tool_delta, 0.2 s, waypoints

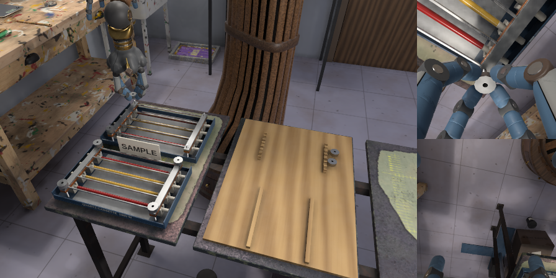R -420 493 1440, 0 100 0, 63 0 -77, 195, tips 0 -110 179, 109 0 179, 0 109 179, -109 0 179. L -279 638 997, 0 100 0, -48 0 -88, 22, tips 0 20 178, 22 0 178, 0 -21 178, -19 0 178. Camera 730, 0 65 76, 100 1 0

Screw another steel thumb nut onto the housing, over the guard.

R500500500 L500501504500500496485t501488493i478498488m502520489r517501491
